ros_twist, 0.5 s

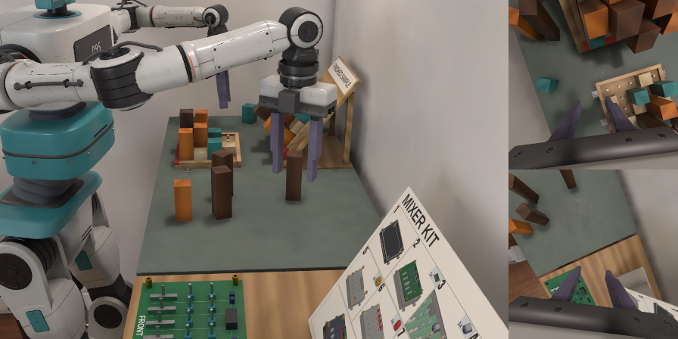R 606 -234 229, 0 0 -100, 93 -36 0, 58. L 341 488 117, 9 0 -100, 5 -100 0, 58. Camera 663 -1207 675, -12 90 -42, 99 14 1

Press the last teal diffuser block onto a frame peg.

right_twist: {linear: {x: 0.000, y: 0.000, z: 0.000}, angular: {x: 0.00, y: 0.00, z: 0.00}}
right_gripper: {position: 0.058}
left_twist: {linear: {x: 0.078, y: 0.196, z: -0.044}, angular: {x: 0.02, y: 0.13, z: -0.52}}
left_gripper: {position: 0.058}
